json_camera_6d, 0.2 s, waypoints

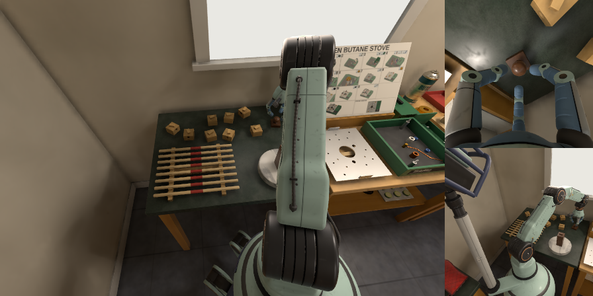R 268 -163 918, 0 62 78, -42 -71 56, 43, tips 0 -30 147, 26 15 147, -26 15 146. Base. Head -52 51. Camera 682, 0 -63 -78
{"arm": {"position": [0.268, -0.163, 0.918], "rotation": [-0.907, 0.327, -0.264, -0.420, -0.710, 0.565], "gripper": 0.043, "thumb": [0.000, -0.030, 0.147], "index": [0.026, 0.015, 0.147], "middle": [-0.026, 0.015, 0.146]}, "base": [0.000, 0.000, 0.000], "head": [-0.907, 0.891]}

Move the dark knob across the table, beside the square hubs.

{"arm": {"position": [0.268, -0.158, 0.925], "rotation": [-0.907, 0.327, -0.264, -0.420, -0.710, 0.565], "gripper": 0.044, "thumb": [0.000, -0.030, 0.147], "index": [0.026, 0.015, 0.147], "middle": [-0.026, 0.015, 0.147]}, "base": [0.000, 0.000, 0.000], "head": [-0.906, 0.891]}
